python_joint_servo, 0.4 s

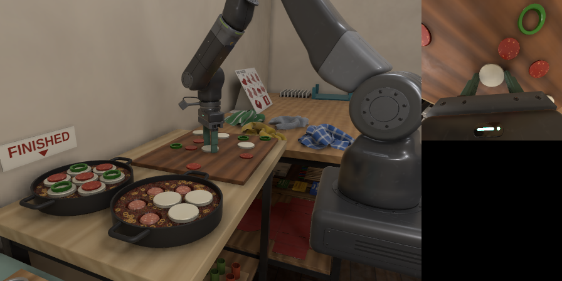R joints 16 49 87 0 44 -62, 528 -204 28, 0 0 -100, 71 -70 -1, 58. Torso joints 508. Base. Camera 140 616 320, 41 -87 -29, -91 -42 -1
arm.servo_j([0.283, 0.860, 1.518, 0.003, 0.767, -1.075])
arm.gripper.move(0.058)
torso.move(0.508)
base.move(0.000, 0.000, 0.000)

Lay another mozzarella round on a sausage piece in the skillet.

arm.servo_j([0.284, 0.861, 1.516, 0.003, 0.769, -1.076])
arm.gripper.move(0.055)
